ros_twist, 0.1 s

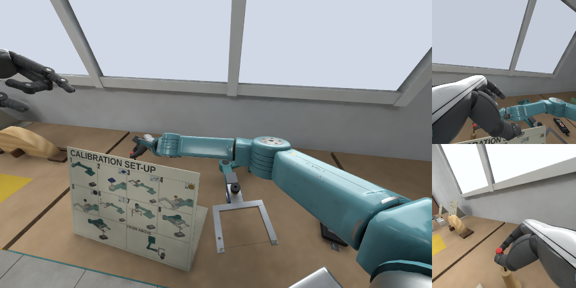R 644 132 162, 13 81 -58, 99 -15 0, 2, tips 15 36 124, 15 61 125, 7 44 69. L 499 172 452, -41 -71 -58, -87 50 0, 43, tips 15 -7 124, 15 -87 126, 6 -43 74. Base. Head -20 40. Camera 157 -29 550, 72 -26 -64, -34 -94 0

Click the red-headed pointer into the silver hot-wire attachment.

right_twist: {linear: {x: -0.019, y: -0.034, z: 0.210}, angular: {x: 0.01, y: -0.01, z: 0.17}}
right_gripper: {position: 0.000}
right_thumb: {thumb_x: 0.000, thumb_y: 0.000, thumb_z: 0.000}
right_index: {index_x: 0.000, index_y: 0.000, index_z: 0.000}
right_middle: {middle_x: 0.000, middle_y: 0.001, middle_z: -0.014}
left_twist: {linear: {x: 0.000, y: 0.000, z: 0.000}, angular: {x: 0.00, y: 0.00, z: 0.00}}
left_gripper: {position: 0.043}
left_thumb: {thumb_x: 0.000, thumb_y: 0.000, thumb_z: 0.000}
left_index: {index_x: 0.000, index_y: 0.000, index_z: 0.000}
left_middle: {middle_x: 0.000, middle_y: 0.000, middle_z: 0.000}
cmd_vel: {linear: {x: 0.000, y: 0.000}, angular: {z: 0.00}}
head: {pan: 0.00, tilt: 0.00}
